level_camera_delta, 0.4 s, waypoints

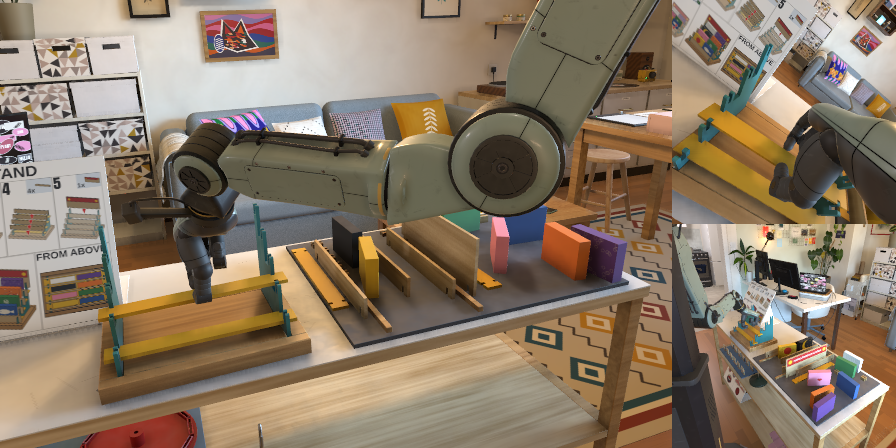R -223 376 717, -1 100 -4, -37 3 93, 13, tips 22 33 130, 23 77 131, 8 54 76, -14 51 68. Base. Camera 469, -1 35 94, 100 4 0

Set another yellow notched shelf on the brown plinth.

R500512499500500500487t500513494i502489495m499500500r500499501 B500500500
